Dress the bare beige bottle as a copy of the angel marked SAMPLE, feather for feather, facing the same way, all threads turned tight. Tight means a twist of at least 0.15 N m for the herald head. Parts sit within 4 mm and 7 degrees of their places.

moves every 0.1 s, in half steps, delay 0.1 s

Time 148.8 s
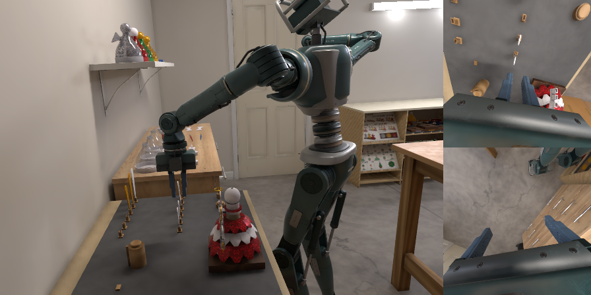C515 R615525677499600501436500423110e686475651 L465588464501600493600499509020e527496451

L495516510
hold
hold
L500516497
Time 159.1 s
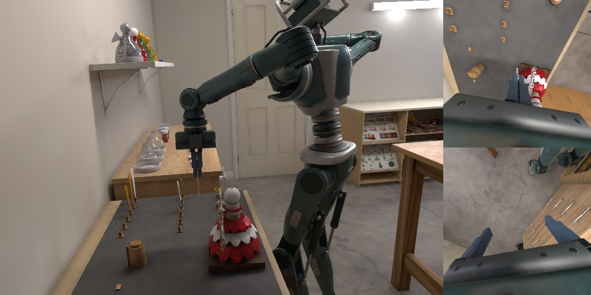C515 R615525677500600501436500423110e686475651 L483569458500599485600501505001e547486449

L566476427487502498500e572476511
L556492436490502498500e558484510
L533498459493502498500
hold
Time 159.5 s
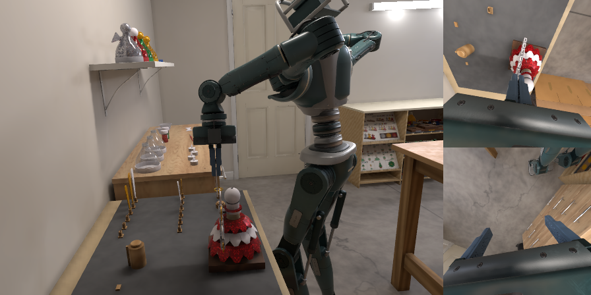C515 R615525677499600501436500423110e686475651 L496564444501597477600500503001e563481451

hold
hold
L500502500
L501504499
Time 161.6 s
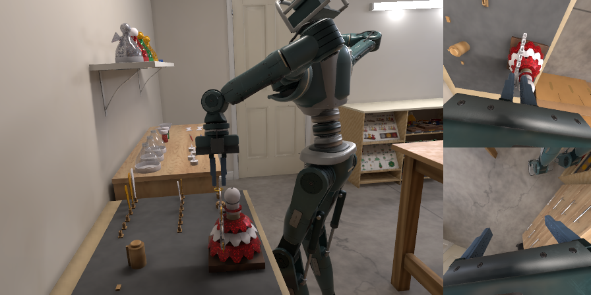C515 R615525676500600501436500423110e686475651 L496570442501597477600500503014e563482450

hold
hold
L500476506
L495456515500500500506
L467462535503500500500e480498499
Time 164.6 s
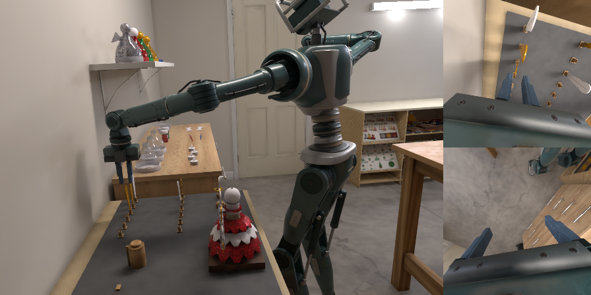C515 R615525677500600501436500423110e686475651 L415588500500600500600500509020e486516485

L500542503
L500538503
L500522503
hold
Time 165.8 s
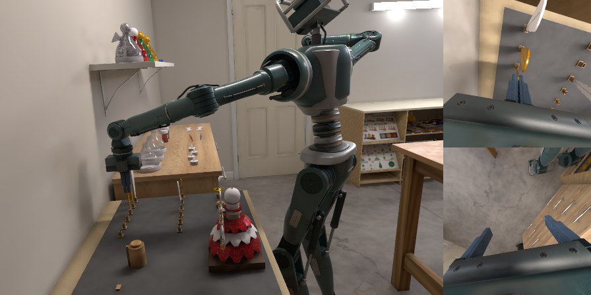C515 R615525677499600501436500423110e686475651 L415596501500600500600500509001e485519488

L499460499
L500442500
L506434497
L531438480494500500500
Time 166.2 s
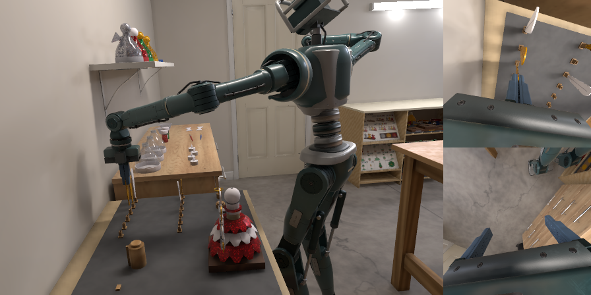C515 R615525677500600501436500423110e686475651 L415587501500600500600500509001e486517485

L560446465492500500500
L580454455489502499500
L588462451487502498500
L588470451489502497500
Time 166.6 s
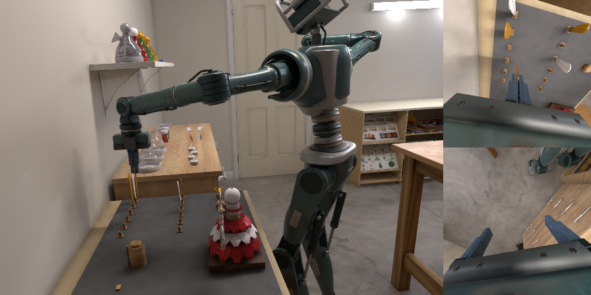C515 R615525676500600501436500423110e686475651 L428576494500600493600501508001e495509472

L589472450489502497500
L591474448487502498500e571466447
L591474448487502498500e576468453
L589476450490500498500e579466459
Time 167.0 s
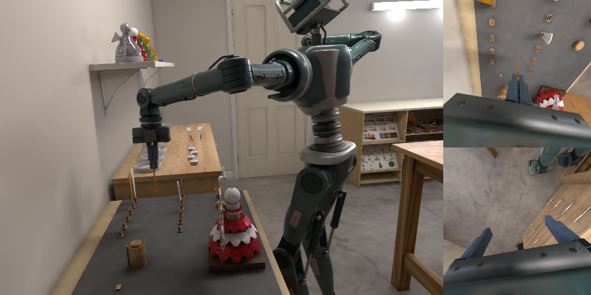C515 R615525676500600501436500423110e686475651 L446570483500599484600501506001e510500459

L589478447489500497500e577468466
L588478448487502498500
L589480447487502498500
L589480447487502498500
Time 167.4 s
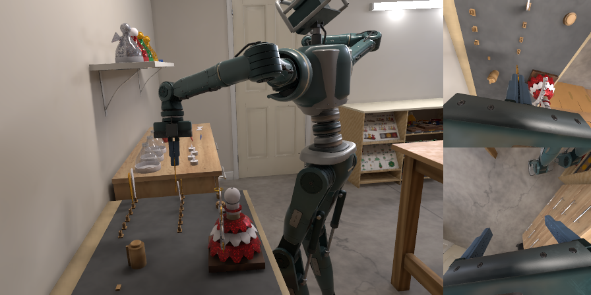C515 R615525676500600501436500423110e686475651 L465565472500597476600501505001e527493451

L589482447489500497500e588470488
L589484447489500497500
L586488447489502499500
L579496448489502499500
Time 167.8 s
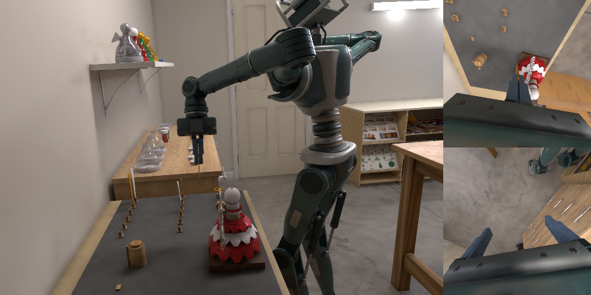C515 R615525676499600501436500423110e686475651 L484561460501594467600500504001e546486449

L569504454490502498500e569482508
L541506471
hold
hold
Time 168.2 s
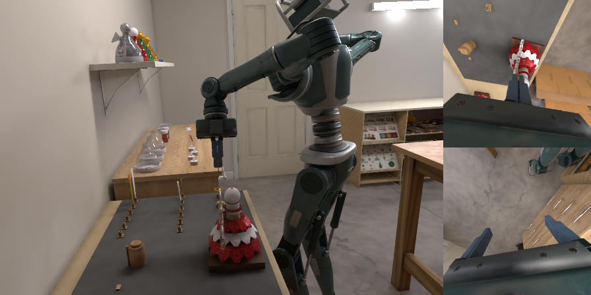C515 R615525676499600501436500423110e686475651 L496561453501593462600500503001e561482450

hold
hold
L500504497
L499508493501498499500
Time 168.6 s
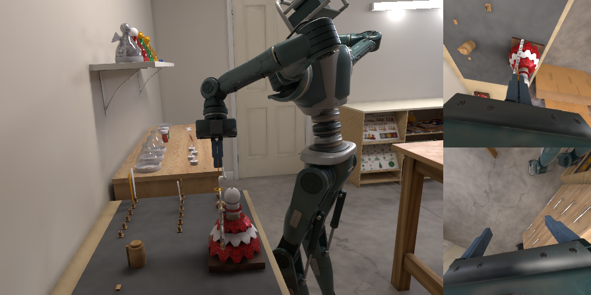C515 R615525677499600501436500423110e686475651 L496561453501593462600500503001e561481450

L499510493
L499510496
L500510497
L500510497
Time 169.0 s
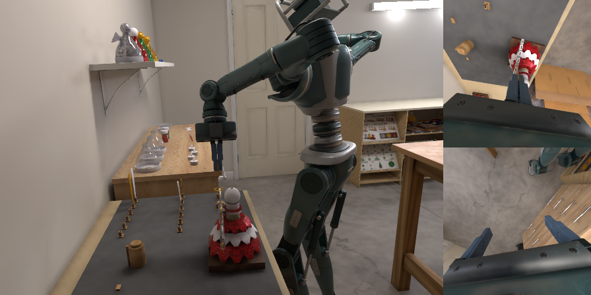C515 R615525676499600501436500423110e686475651 L496563451502593463600499504001e560482450

L499512496
L499510496
L500510497
L500510497
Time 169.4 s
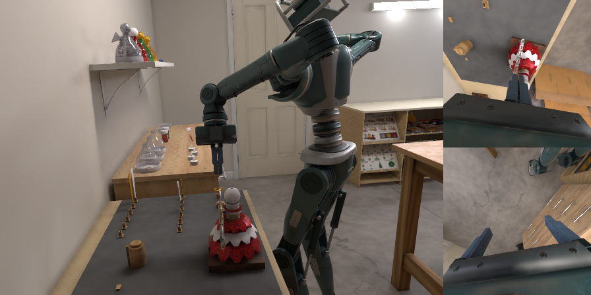C515 R615525676499600501436500423110e686475651 L496566450502593463600499504001e559482450

hold
hold
L500500500
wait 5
L500500500500500500513
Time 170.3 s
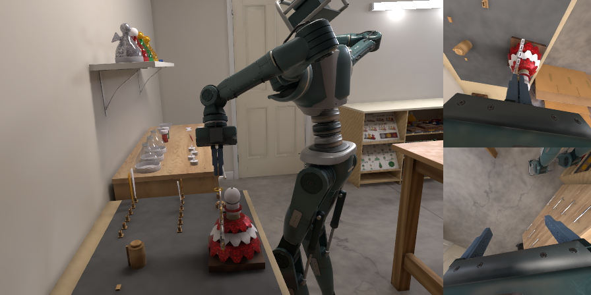C515 R615525677499600501436500423110e686475651 L496566450502593463600499504001e559482450

hold
hold
hold
hold
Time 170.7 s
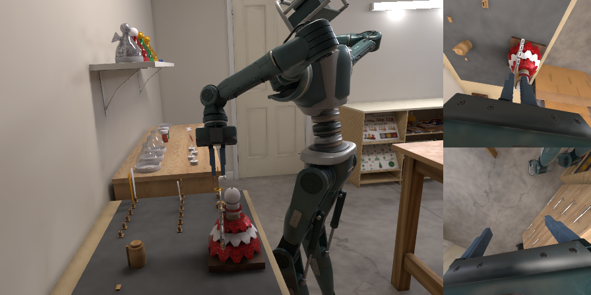C515 R615525677499600501436500423110e686475651 L496566450502593463600499504014e559482450

hold
L500478508
L493458522500500500506
L469462544503500500500
L441482563508500500500e437516492
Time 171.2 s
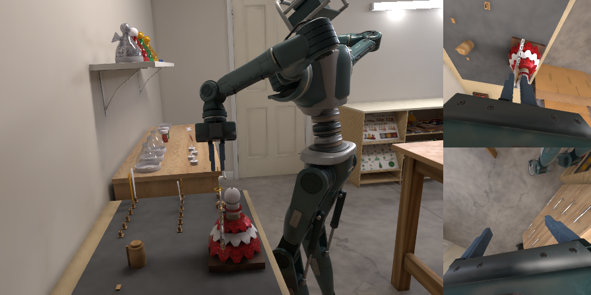C515 R615525676499600501436500423110e686475651 L495562452502593463600499504014e560481450

L422498572511498501500e413530492
L418508574511498501500e402532499
L420512572511498501500e401536506
L421514571510500502500
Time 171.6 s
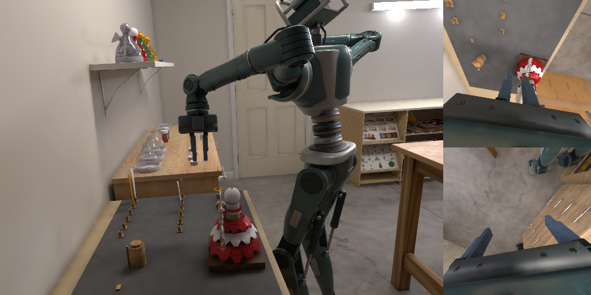C515 R615525676500600501436500423110e686475651 L481560467502595469600499505020e543486449

L418516571510500502500
L418518571510498502500
L418518571510498502500
L420518572510500502500
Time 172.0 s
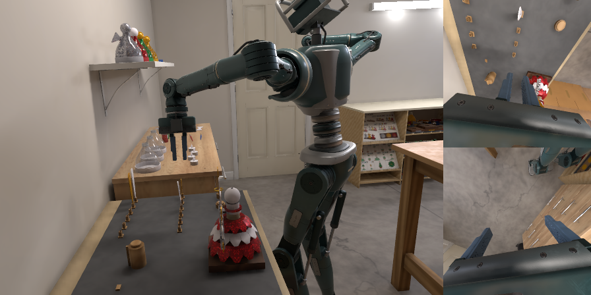C515 R615525677499600501436500423110e686475651 L464564482502597476600499506020e523493453

L420520569511500501500
L420520569513498502500
L420522569511498503500
L418522568510498502500
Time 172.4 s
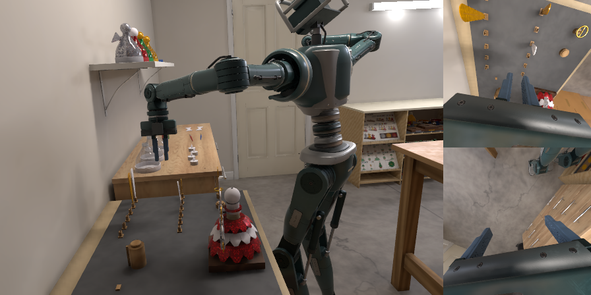C515 R615525677499600501436500423110e686475651 L446568497502599485600499507020e506502462

L418524568510500502500
L417526569511500503500
L418528568511498503500e445534576
L420530567508498503500e446526586
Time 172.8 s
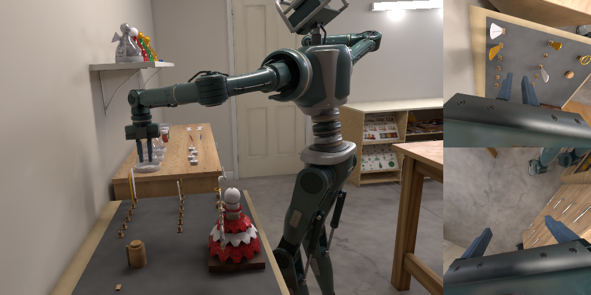C515 R615525677499600501436500423110e686475651 L429573512502600492600499508020e492511476

L426534561508500503500e454524587
L438538550508500503500
L463526528
hold
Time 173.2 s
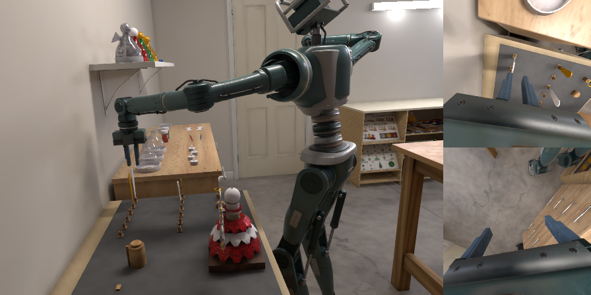C515 R615525677499600501436500423110e686475651 L414581525501600499600499509020e482517494

hold
hold
hold
hold
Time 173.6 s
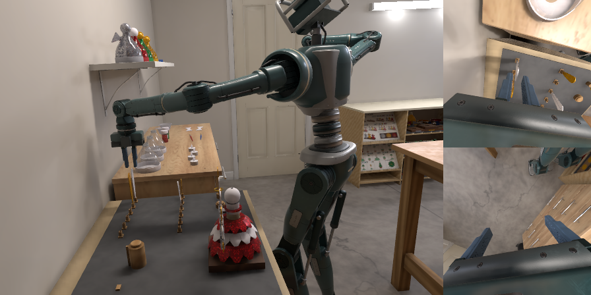C515 R615525676499600501436500423110e686475651 L413582526500600500600500509020e481517496

L500516500
L499532501
L499542501
L500538500
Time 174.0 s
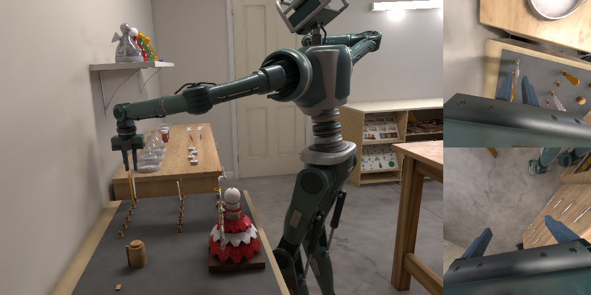C515 R615525676499600501436500423110e686475651 L412586526500600500600500509020e481519497

L501522499
L500508500
hold
L500500500500500500480
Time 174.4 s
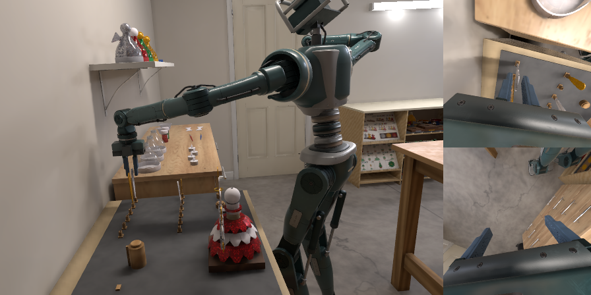C515 R615525676499600501436500423110e686475651 L413590526500600500600500509020e481521498

hold
hold
hold
hold
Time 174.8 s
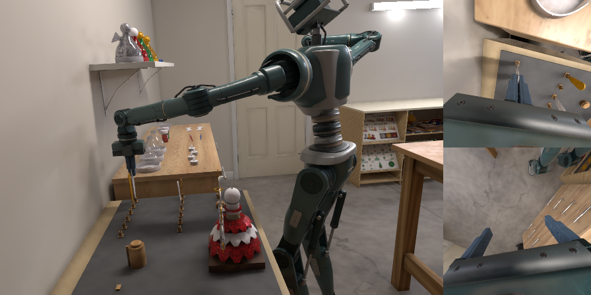C515 R615525677499600501436500423110e686475651 L413590526500600500600500509001e481521498

hold
L500480500
L500460500
L500442500
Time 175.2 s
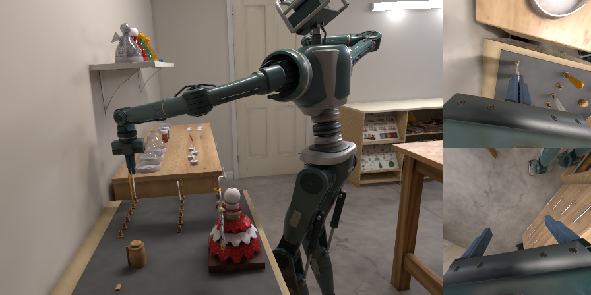C515 R615525677500600501436500423110e686475651 L413588526500600500600500509001e481520498

L504434499
L537436488
L573440477
L594450467
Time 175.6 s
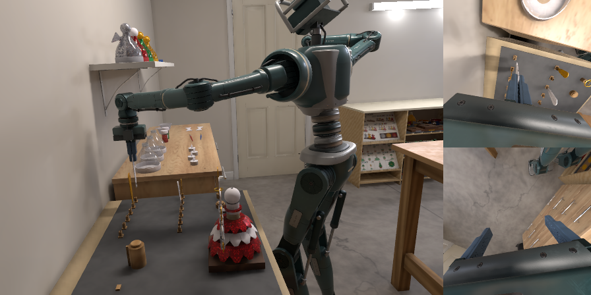C515 R615526677500600501436500423110e686475651 L418575525500600499600500509001e483515492

L600456461
L600462456499500499500
L599464451495500497500
L598468444486502496500
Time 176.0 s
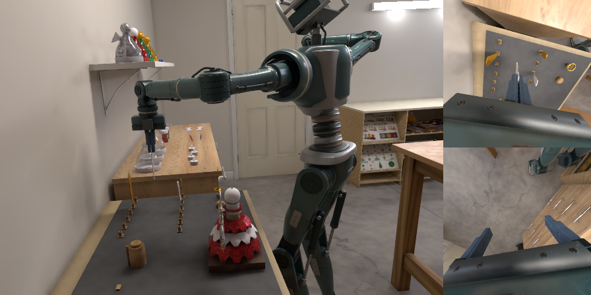C515 R615525677500600501436500423110e686475651 L438565516499600498600501509001e495508471

L595470439480502496500
L593470433478502496500
L592472428476502497500
L588478421476502497500e573470461
